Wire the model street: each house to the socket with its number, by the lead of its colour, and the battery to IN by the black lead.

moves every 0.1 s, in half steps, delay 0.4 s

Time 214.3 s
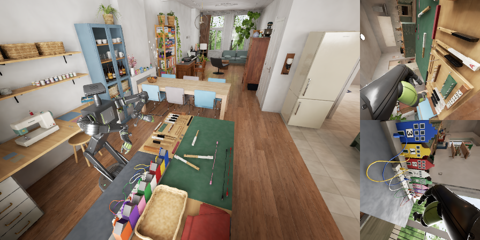C531 R379719497465562429590500456011t515528624i516566625m506543574r490540566l478539559e339650485 L421718623528562574406500535011t515471624i515435625m506457574r491460566l479461559e397658666

B496570500
B496570500
B497571500
B497570501
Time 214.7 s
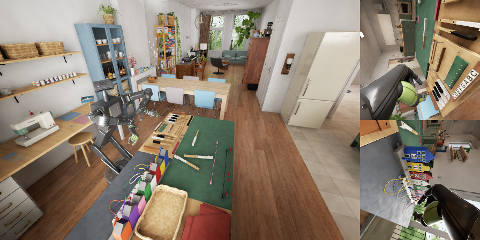C531 R387719525465562429590500456011t515528624i516566625m506543574r490540566l478539559e347650513 L428718651528562574406500535011t515471624i515435625m506457574r491460566l479461559e404658694

B496571500
B496570500
B496570500
B496570500
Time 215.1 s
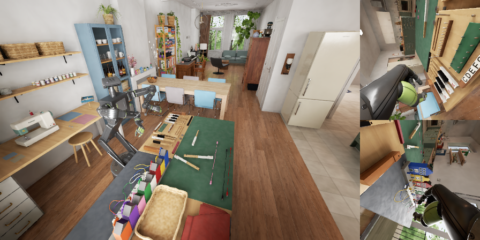C531 R395719555465562429590500456011t515528624i516566625m506543574r490540566l478539559e355650543 L436718681528562574406500535011t515471624i515435625m506457574r491460566l479461559e412658724

B496569500
B496568500
B497567500
B497566500
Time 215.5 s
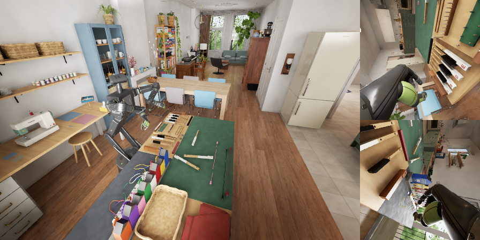C531 R403719584465562429590500456011t515528624i516566625m506543574r490540566l478539559e363650572 L444718710528562574406500535011t515471624i515435625m506457574r491460566l479461559e421658753

B497565500
B496563500
B496561500
B497560501
